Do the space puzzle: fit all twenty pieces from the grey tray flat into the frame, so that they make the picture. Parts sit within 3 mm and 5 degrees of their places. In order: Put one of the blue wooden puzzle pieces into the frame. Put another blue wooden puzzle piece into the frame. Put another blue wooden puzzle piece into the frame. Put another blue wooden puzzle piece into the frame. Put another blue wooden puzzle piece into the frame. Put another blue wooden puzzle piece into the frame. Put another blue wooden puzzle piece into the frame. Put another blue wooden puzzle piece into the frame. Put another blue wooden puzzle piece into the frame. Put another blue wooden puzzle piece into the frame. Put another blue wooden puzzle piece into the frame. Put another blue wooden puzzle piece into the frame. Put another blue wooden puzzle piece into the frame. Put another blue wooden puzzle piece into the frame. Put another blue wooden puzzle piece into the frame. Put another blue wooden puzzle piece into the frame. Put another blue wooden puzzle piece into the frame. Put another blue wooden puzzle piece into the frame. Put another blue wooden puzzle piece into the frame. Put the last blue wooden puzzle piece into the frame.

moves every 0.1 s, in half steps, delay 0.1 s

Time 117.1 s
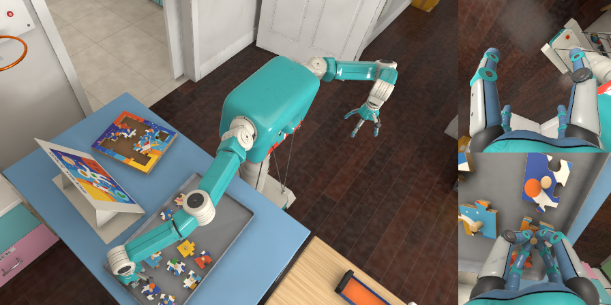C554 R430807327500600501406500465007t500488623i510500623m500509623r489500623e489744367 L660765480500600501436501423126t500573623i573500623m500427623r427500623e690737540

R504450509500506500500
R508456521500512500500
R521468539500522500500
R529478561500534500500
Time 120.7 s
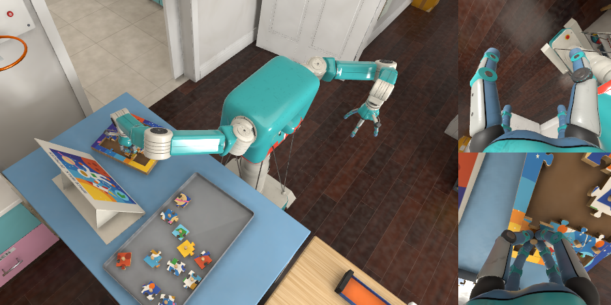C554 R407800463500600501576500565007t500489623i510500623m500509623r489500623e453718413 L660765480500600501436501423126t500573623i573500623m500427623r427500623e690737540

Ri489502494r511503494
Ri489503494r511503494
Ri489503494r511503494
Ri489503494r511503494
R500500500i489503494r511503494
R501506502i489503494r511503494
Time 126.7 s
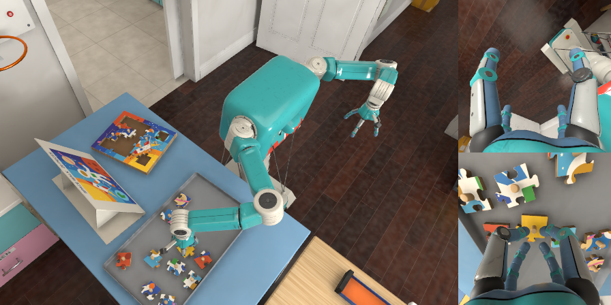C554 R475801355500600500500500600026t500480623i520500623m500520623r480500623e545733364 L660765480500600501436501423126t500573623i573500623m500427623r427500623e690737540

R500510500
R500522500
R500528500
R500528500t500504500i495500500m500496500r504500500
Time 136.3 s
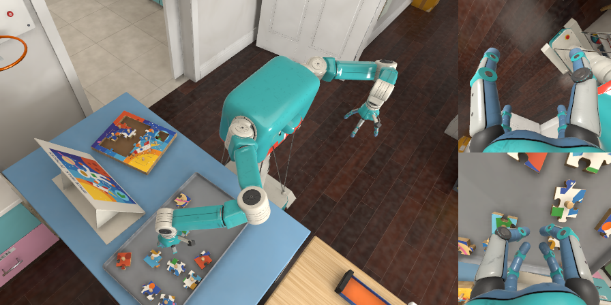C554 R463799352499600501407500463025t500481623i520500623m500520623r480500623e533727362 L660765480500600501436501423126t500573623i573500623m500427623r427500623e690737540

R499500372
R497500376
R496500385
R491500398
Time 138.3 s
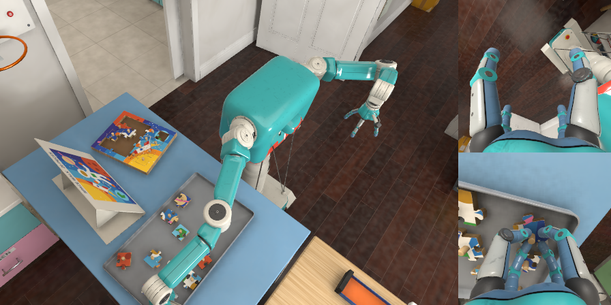C554 R460809305499600501407500463018t500485623i516500623m500516623r485500623e504750362 L660765480500600501436501423126t500573623i573500623m500427623r427500623e690737540

Rt500505500i495500500m500496500r506500500
Rt500499500i495500500m500495500r500500499
R500498500i494500500m500495500
Ri499500499m500495500
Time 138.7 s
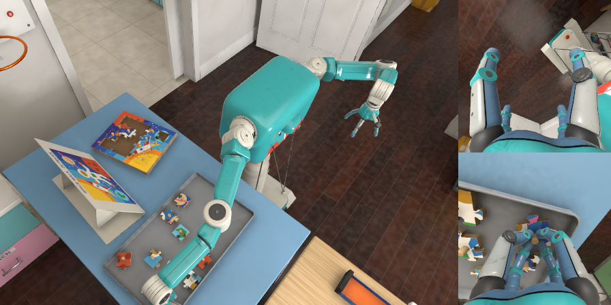C554 R460809305499600501407500463011t500488623i512500624m500512623r488500624e504750362 L660765480500600501436501423126t500573623i573500623m500427623r427500623e690737540

Rt500501500i498500499m500498500r501500500
Rt500505498i494500497m500495497r507500497
Rt500508496i489500494m500491494r512500494
R498492501t500509495i488500493m500489493r513500493
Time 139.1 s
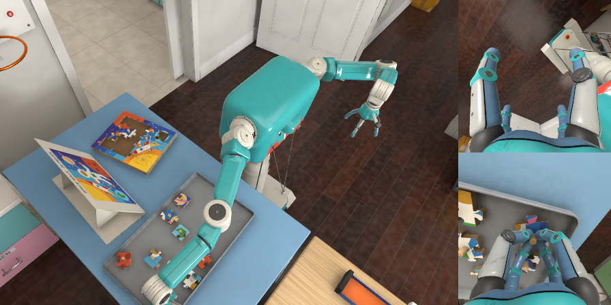C554 R461809305499600501407500463008t500487623i509500623m500509623r488500623e504750362 L660765480500600501436501423126t500573623i573500623m500427623r427500623e690737540

R498484501t500508496i489500494m500490494
R498470501m500491495r512500494
R500456500
R499450506500502500500
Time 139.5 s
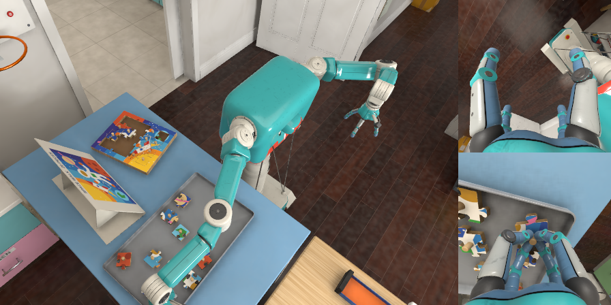C554 R460805305499600501407500463007t500488623i508500622m500508622r488500623e505749362 L660765480500600501436501423126t500573623i573500623m500427623r427500623e690737540

R502452516500506500500
R503460535500510500500
R505468558500516500500
R506476580500522500500
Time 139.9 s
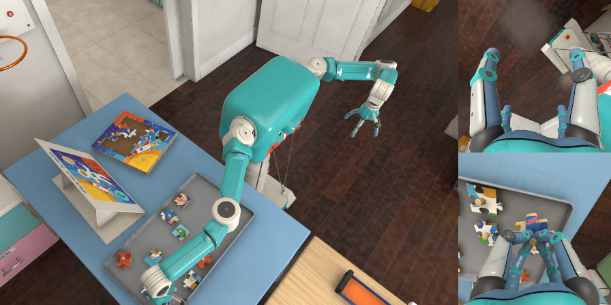C554 R461796310500600500405500468007t500488623i508500622m500508622r488500623e511744361 L660765480500600501436501423126t500573623i573500623m500427623r427500623e690737540

R507488599500528500500e578488498
R505496613500532500500e571488503
R502496622503534500500
R498496627503536500500
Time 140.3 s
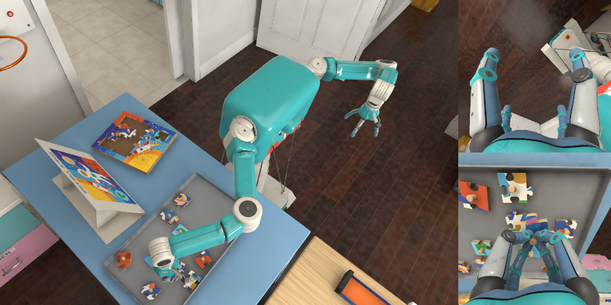C554 R463794331500600499401500489007t500488623i508500622m500508622r488500623e528741360 L660765480500600501436501423126t500573623i573500623m500427623r427500623e690737540

R493498631503536500500
R490498630500536500500
R486498631500536500500m500492496
R482496629503536500500
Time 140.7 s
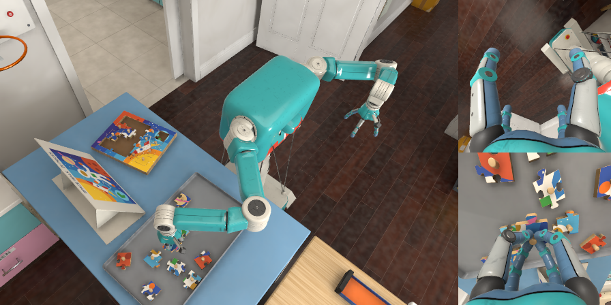C554 R462794359500600499401500515007t500488623i508500622m500508622r488500623e535740361 L660765480500600501436501423126t500573623i573500623m500427623r427500623e690737540

R476496628503536500500
R472498626502536499500
R468498624502536499500
R464496622500536500500
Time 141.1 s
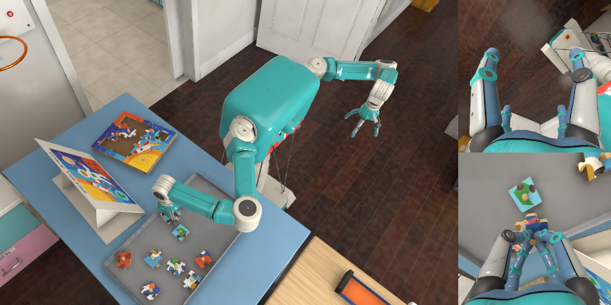C554 R458794386500600500409500541007t500488623i508500622m500509622r488500623e527740360 L660765480500600501436501424126t500573623i573500623m500427623r427500623e690737540

R458496624501536502500
R453496620501536502500
R448496616500536500500
R445496616502536499500
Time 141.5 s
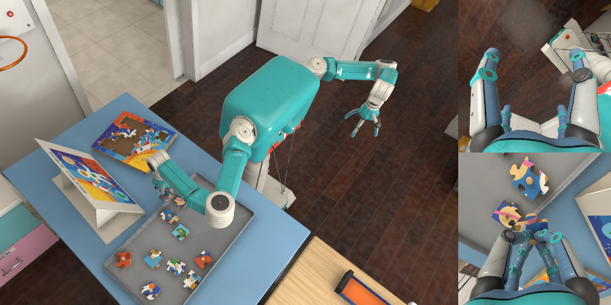C554 R449793412500600500423500564007t500488623i508500622m500509622r488500623e506736362 L660765480500600501436501424126t500573623i573500623m500427623r427500623e690737540

R439496613502536499500i489501494r513501494
R433496610501536502500
R428496606501536502500
R426496603501536502500
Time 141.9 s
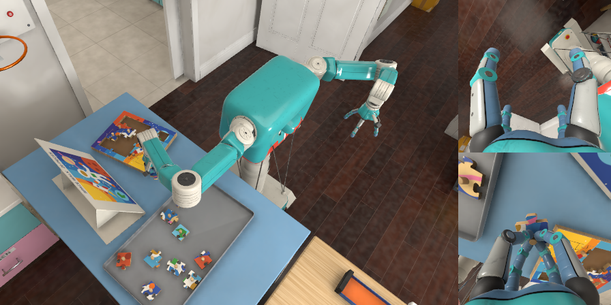C554 R437793436500600500443500582007t500488623i508500622m500509622r488500623e479727375 L660765480500600501436501423126t500573623i573500623m500427623r427500623e690737540

R421496599501536502500
R419496593498534501500i489501494m500493496r513501493
R418496588498534501500
R424496579501530502500
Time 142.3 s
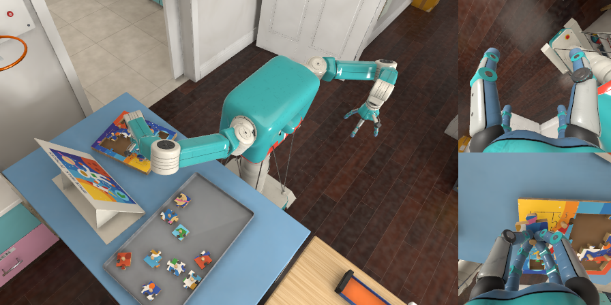C554 R420793458500600500466500594007t500488623i508500622m500509622r488500623e460716398 L660765480500600501436501423126t500573623i573500623m500427623r427500623e690737540

R432498563501526502500
R443496548501522502500i489501494r513501493
R457496536501516502500i489501494r513501493
R470498524500510500500i489501494r513501492
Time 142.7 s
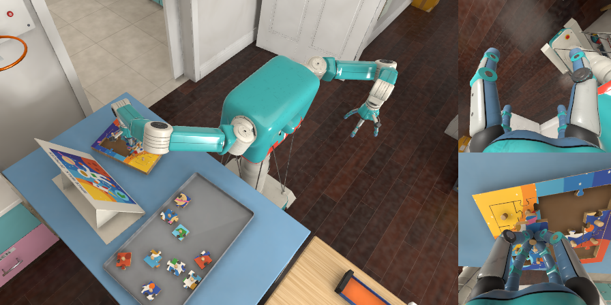C554 R407793471500600501484499599007t500488623i509500622m500509622r488500623e452716417 L660765480500600501436501423126t500573623i573500623m500427623r427500623e690737540

R484498512500506500500i489501494r513501492
R492498506i489502494r513502493
Ri489502494r513502493
Ri489502494m500493497r513502493
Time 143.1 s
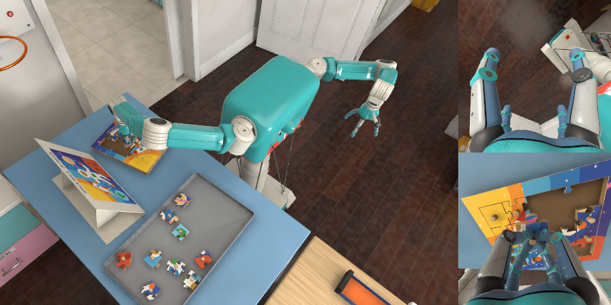C554 R403793473500600501488499599007t500488623i509500622m500509622r488500623e450717422 L660765480500600501436501423126t500573623i573500623m500427623r427500623e690737540

Ri489502494r513502493
Ri489502494r513502493
Ri489502494r513502493 B496500500
Ri489502494r513502493 B485500500
Ri489502494r513502493 B471500500
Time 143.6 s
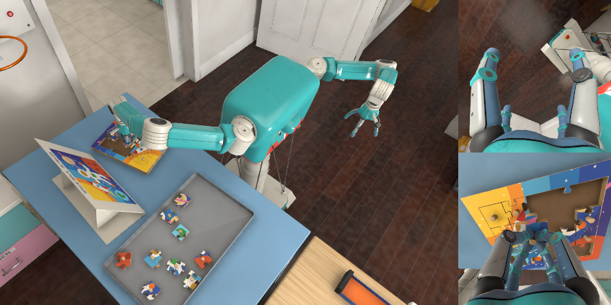C554 R403793474500600501488499599007t500488623i509500622m500509623r488500623e450717423 L660765480500600501436501423126t500573623i573500623m500427623r427500623e690737541

Ri489502494r513502493 B461500500
Ri489502494r513502493 B461500500
Ri489502494r513502493 B471500500
Ri489502494r513502493 B485500500
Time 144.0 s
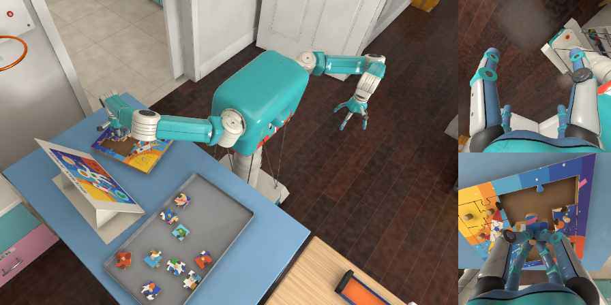C554 R391793483500600501488499599007t500488623i509500622m500509623r488500623e439717432 L648765491501600501436501423126t500573623i573500623m500427623r427500623e679737550

Ri489502494r513502493
R502496499i489502494r513502493
Ri489502494m500493496r513502493
Ri489502494r514502493
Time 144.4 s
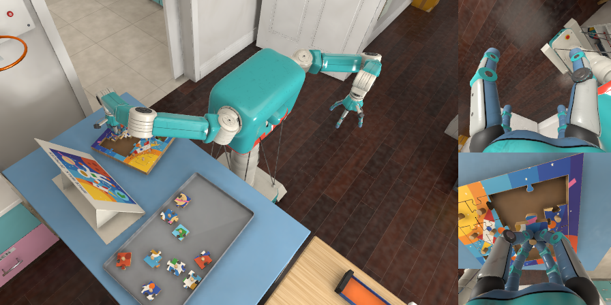C554 R389793485500600501488499599007t500488623i509500622m500509623r488500623e436717434 L646765492500600501436501423126t500573623i573500623m500427623r427500623e676737552

Ri489502494r514502493
Ri489502494r514502493
Ri489502494r514502492
Ri489502494r514502492
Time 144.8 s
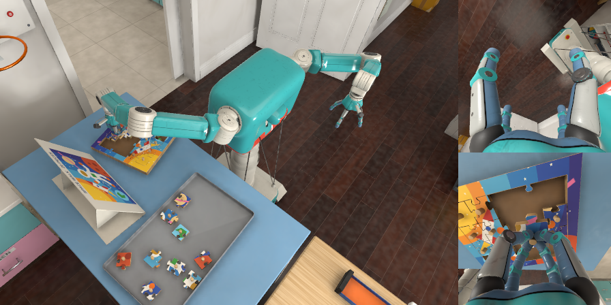C554 R389793486500600501488499599007t500488623i509500622m500509622r488500623e436717435 L646765492500600501436501423126t500573623i573500623m500427623r427500623e676737553

Ri489502494r514502492
R500504500500498500500i489502494r514502492
R498534501500492500500i489502494r514502492e492520503
R498562501500486500500i489502494r514502492e489532508
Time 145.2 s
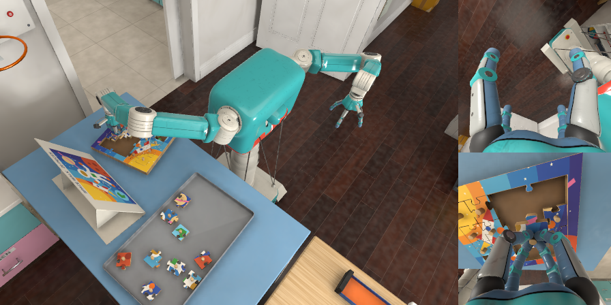C554 R389793486500600501487499599007t500488623i509500622m500509622r489500623e436717435 L646765492500600501436501423126t500573623i573500623m500427623r427500623e676737552

R500554500i489502494r514502492
R501528502500496500500i489502494r514502492
R501514502i489502494r514502492
R498512501i489502494r514502492
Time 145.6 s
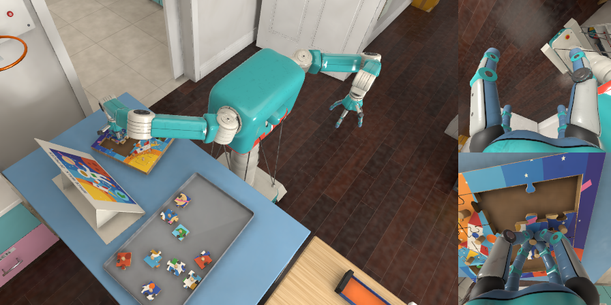C554 R389804486500600501481499598007t500488623i509500622m500509622r489500623e434722436 L646765492500600501436501423126t500573623i573500623m500427623r427500623e676737552

R498512501i489502494r514502492
R500512500i489503494r514502492
R500510500i489503494r514502492
R500510500i489503494r514503492
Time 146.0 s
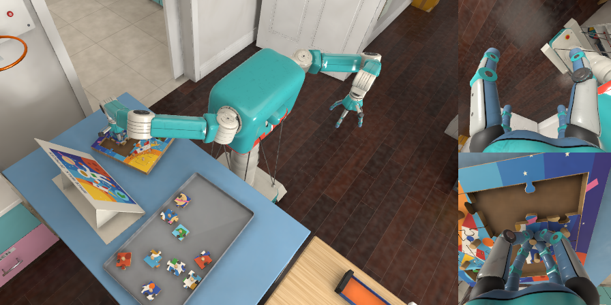C554 R389807486500600501480499598007t500488623i509500622m500509622r489500623e434723437 L646765492500600501436501423126t500573623i573500623m500427623r427500623e676737552

R500506500i489503494r514503492
Ri489503493r514503492
Ri489503493r514503492
Ri489503493r514503492
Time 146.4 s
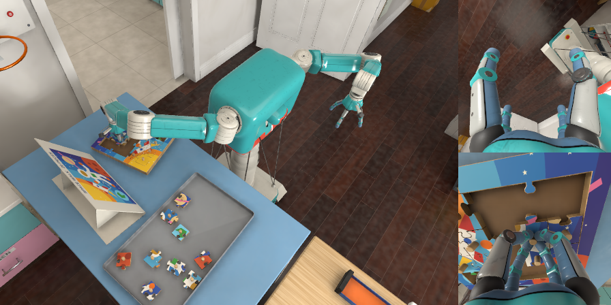C554 R389808486500600501480499598007t500488623i509500622m500509622r489500623e433724437 L646765492500600501436501423126t500573623i573500623m500427623r427500623e676737552

Rt500505497i491502495m500495497r510502494
Rt500502499i497501499m500498499r504501498
R500498500t500499500i501500500m500501500r499500500
Rt500498500i502500500m500502500r498500500
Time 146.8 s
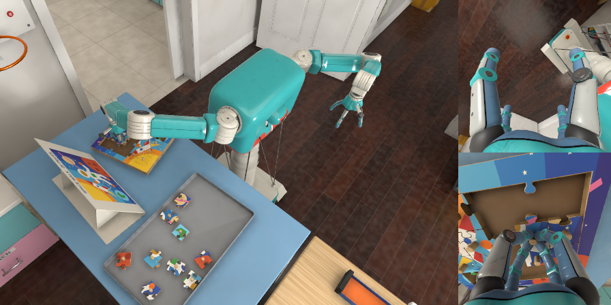C554 R389808486500600501480499598007t500488622i509500622m500509622r488500622e433724437 L646765492500600501436501423126t500573623i573500623m500427623r427500623e676737552

Rt500497500i503500500m500503500r497500500
R499496498t500496500i504500500m500504500r496500500
R499492498t500492500i508500500m500508500r493500500
R498486501t500495500i508500500m500508500r495500500
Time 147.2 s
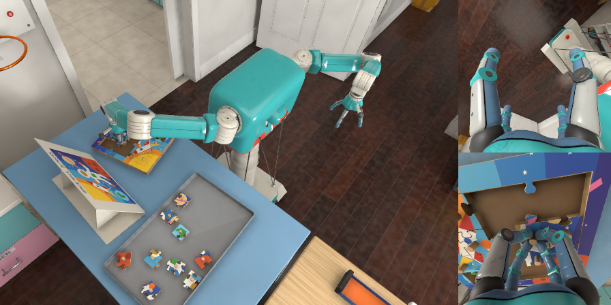C554 R389808486500600501480499598013t500485623i512500623m500512622r486500623e433724437 L646765492500600501436501423126t500573623i573500623m500427623r427500623e676737552

R501480502m500506501
R500472500i504500501
R502466499
R507466493m500501500
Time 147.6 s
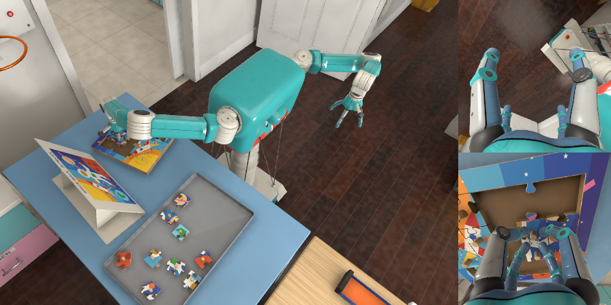C554 R389804486500600501480499598025t500480623i519500623m500519623r481500623e434722436 L646765492500600501436501423126t500573623i573500623m500427623r427500623e676737552

R516470484
R534482468
R549492452
R565500433
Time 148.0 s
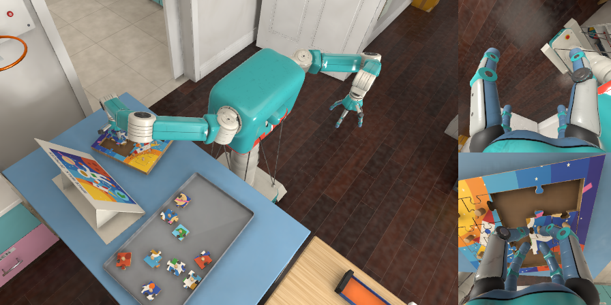C554 R393799482500600501481499598026t500480623i520500623m500520623r481500623e436719429 L645765493500600501436501423126t500573623i573500623m500427623r427500623e676737552

R576500421
R583500410
R584500405
R581500404
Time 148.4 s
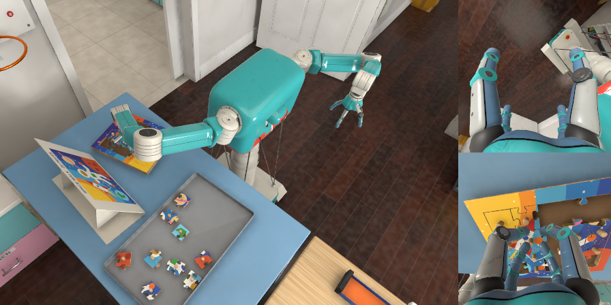C554 R408799465500600501480499598026t500480623i520500623m500520623r481500623e446719409 L646765492500600501436501423126t500573623i573500623m500427623r427500623e676737552

R580500403
R579500401e603530411
R578500397e615534420
R574500397e623530434
